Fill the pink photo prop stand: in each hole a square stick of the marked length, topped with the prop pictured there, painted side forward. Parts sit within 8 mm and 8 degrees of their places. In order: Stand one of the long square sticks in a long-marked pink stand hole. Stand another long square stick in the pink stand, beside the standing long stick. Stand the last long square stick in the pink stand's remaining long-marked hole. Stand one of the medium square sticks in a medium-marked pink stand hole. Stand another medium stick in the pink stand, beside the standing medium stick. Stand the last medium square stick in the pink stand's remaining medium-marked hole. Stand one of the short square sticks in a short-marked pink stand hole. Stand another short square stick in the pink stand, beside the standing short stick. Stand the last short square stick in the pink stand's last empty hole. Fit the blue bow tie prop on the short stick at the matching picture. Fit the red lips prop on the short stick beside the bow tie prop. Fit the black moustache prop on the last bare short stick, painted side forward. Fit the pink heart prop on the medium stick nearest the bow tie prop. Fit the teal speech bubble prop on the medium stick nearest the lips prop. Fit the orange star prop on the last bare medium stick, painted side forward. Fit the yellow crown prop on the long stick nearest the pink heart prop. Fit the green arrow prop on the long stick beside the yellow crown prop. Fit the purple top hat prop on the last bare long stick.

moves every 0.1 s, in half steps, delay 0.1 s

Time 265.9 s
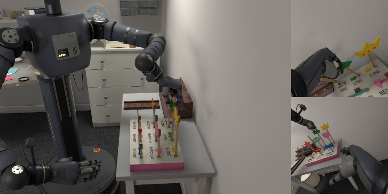C528 R442648409530546584595492471096t515488623i521606624m504606625r487607622l472604602e347605422 L528621466511599501401511498003t515466624i516440625m507455562r490457556l478458551e514576545

L506506501
L510502503t501490497i502511497
Lt500497499i500504499
L504502502t500501500i500499500
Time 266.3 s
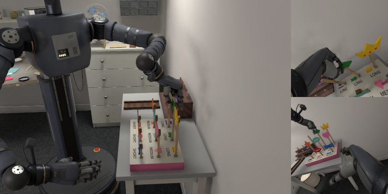C528 R442648408530546584595492471096t515488623i521606624m504606625r487607622l472604602e347605422 L530621466511599501401511498003t515466624i516439625m507455562r490457556l478458551e514575545

L500500500t500502500i500498500
L498498500t500503500i500497500
L496496500
L496494500
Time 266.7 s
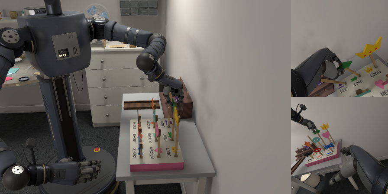C528 R442648408530546584595492471096t515488623i521606624m504606625r487607622l472604602e347605422 L529620466511599502401511498008t515469624i515437625m507455562r490457556l478458551e514575545

L494492501t500502500m500501505r500500503l501502504
L494492499i500499500m500501504r500501504l500501503
L496494498500500496500m500501508r500502507l501502506
L498494500499498492500t500501500m499500505r500501504l500501503
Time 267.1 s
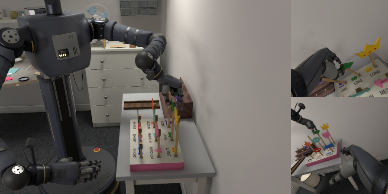C528 R442648408530546584595492471096t515488623i521606624m504606625r487607622l472604602e347605422 L528619466512599501401512498010t515471624i515435625m507456567r490459560l478460555e514575545

L496490500501498486500r499499503l500500503
L494486501500498480500m500500502r500500502l500500502e499486490
L494482501500498478500m500500502r500500502e499484490
L494478501498498482500m500500502e497492488
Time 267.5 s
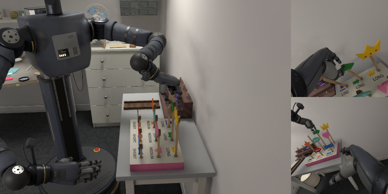C528 R442648408530546584595492471096t515488623i521606624m504606625r487607622l472604602e347605422 L528616466525597502403525496011t515471624i516435625m506456572r490459564l478461558e513573543

L497474508499498484500m500500502r500501501l501500501
L500470518501500488500t500497500i500504500m500500502r500501502l501500501
L506474542t500498500i500503499r500501501
L512482565500500500500t501493499i501508498m500500499r500500499l500500499
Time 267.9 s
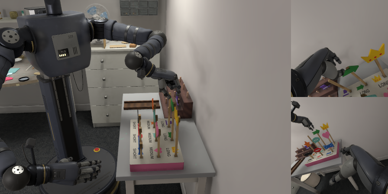C528 R442648408530546584595492471096t515488623i521606624m504606625r487607622l472604602e347605422 L528610471533594502406533496008t515470624i516437625m506457574r490460566l479461559e515571546

L517488585498498504500t500501500i500501500m500500501r500500501l500500501
L520494597501498506500t500496499i500505499m500500499r500500499l500500499e518490597
L520508599501500506500t499501501i499498501m500500501r500500501l500500501e513490605
L520522597501500506500t500497500i500502500
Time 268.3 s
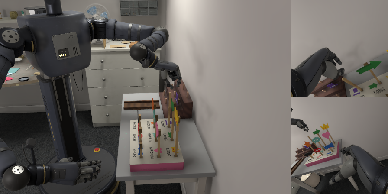C528 R442648408529546584595492471096t515488623i521606624m504606625r487607622l472604602e347605422 L532609491530595501405530495003t515467623i516441624m506457573r490460565l479461559e518569566

L520536593501500506500t500501501i500497501
L520542589501500506500
L518548589501500506500
L518548589500500504500
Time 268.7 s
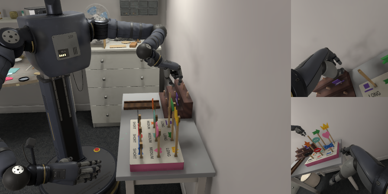C528 R442648408530546584595492471096t515488623i521606624m504606625r487607622l472604602e347605422 L536618511526597501404526495005t515467624i516439625m506456574r490460566l478461560e516571588

L517550587500500504500
L517552587500500504500
L517554585498500504500
L517556581498500504500
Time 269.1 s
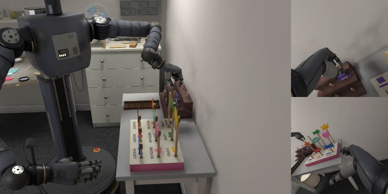C528 R442648408530546584595492471096t515488623i521606624m504606625r487607622l472604602e347605422 L539628528524597501403524496005t515467624i516439625m506456574r490460566l478461560e511570603

L514556565500500504500
L510552545
L506540524
L501528508
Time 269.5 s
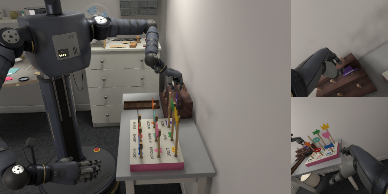C528 R442648409530546584595492471096t515488623i521606624m504606625r487607622l472604602e347605422 L542640541521598501402521496005t515468624i516439625m506456574r490460566l478461560e505569614

L500514500
L500504500
hold
hold
hold
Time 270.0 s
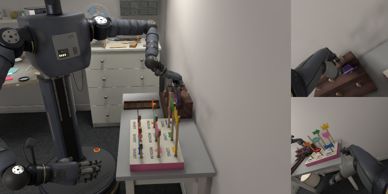C528 R442648408530546584595492471096t515488623i521606624m504606625r487607622l472604602e347605422 L542643541521598501402521496005t515468624i516439625m506456574r490460566l478461560e505570614

L500506500500500502500
L500514500
L500524500e507502487
L500532500
L502526500
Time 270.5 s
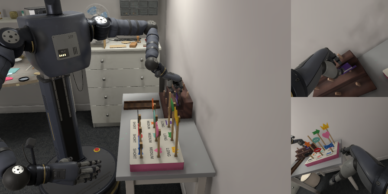C528 R442648408530546584595492471096t515488623i521606624m504606625r487607622l472604602e347605422 L542646541520598501402520496005t515468624i516439625m506456574r490460566l478461560e506570613

L500520500
hold
hold
hold
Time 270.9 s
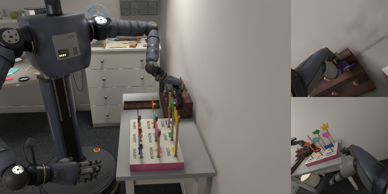C528 R442648408530546584595492471096t515488623i521606624m504606625r487607622l472604602e347605422 L542650541520598501402521496005t515468624i516439625m506456574r490460566l478461560e507571612

Lt500495500i500504500
hold
Lt500495500i500504500
Lt500495500i500505500
Lt500496500
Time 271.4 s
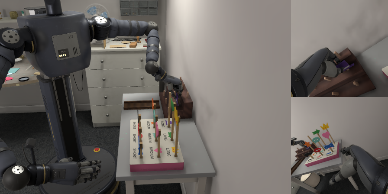C528 R442648408530546584595492471096t515488623i521606624m504606625r487607622l472604602e347605422 L542650541520598501402521496000t515463624i516443625m506456574r490460566l478461560e507571612

Lt500495500i501505500
Lt500497499i500503499
Lt500493497i501507497m500500498r500500498l500500498
L500502500t501491496i502509496m500500497r500500497l501500497
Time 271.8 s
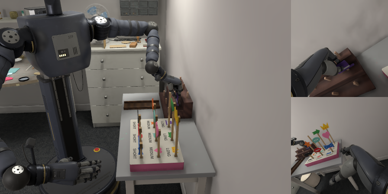C528 R442648408530546584595492471096t515488623i521606624m504606625r487607622l472604602e347605422 L542650541521598501402521496000t515461625i516445626m506456574r490460566l478461560e507571612

Lt501490497i502509497m500500497
Lm500500497r500500497l501499497
L500494500m500500497r500500497
L500486500i501509497m500500497l500500498
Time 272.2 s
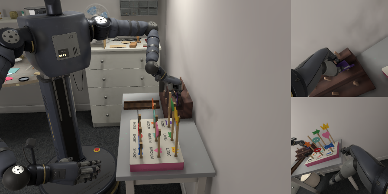C528 R442648408530546584595492471096t515488623i521606624m504606625r487607622l472604602e347605422 L542650541520598501402521496000t515460624i517445626m506456571r490460563l479460556e507571612

L500472500m500500497r500500497l500500498
L500458500
L498446496m500500497r500499497l500499498
L495438488500498500500
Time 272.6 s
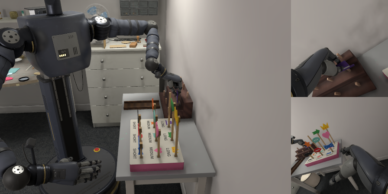C528 R442648408529546584595492471096t515488623i521606624m504606625r487607622l472604602e347605422 L542644541521598501402521496000t515460625i517445626m506456567r490460559l479460554e506569614

L492430473500498502500t502491497m500500497l500499498
L484428453m500499498r499499498
L479426440500498502500
L476426434500498502500
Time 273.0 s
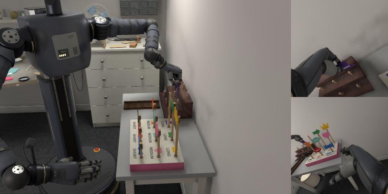C528 R442648409530546584595492471096t515488623i521606624m504606625r487607622l472604602e347605422 L540630535520598501402520495000t515460625i517445626m507456564r490459557l478459552e507568612

L474430432500498504500m500499499r500498499e532492433
L474432428
L474436426500498502500
L474442424498498504500
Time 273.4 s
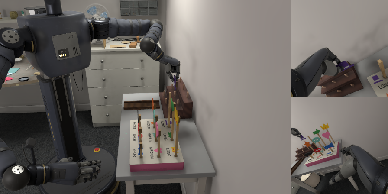C528 R442648408530546584595492471096t515488623i521606624m504606625r487607622l472604602e347605422 L534614520518598501402518493000t515460625i517445626m507455563r490457556l478459551e514566598

L471454420498498504500
L469472416500498504500e516484398
L474490424500498502500e511470413
L479508442500498502500e505470435
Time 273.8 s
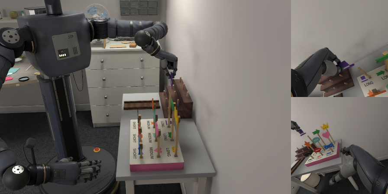C528 R442648408530546584595492471096t515488623i521606624m504606625r487607622l472604602e347605422 L528604502515599501401515491000t515460625i517445626m507454563r490457556l478459551e518565577

L487518463e500488458
L495522484e501500484
L498520498
L500508500498500500500
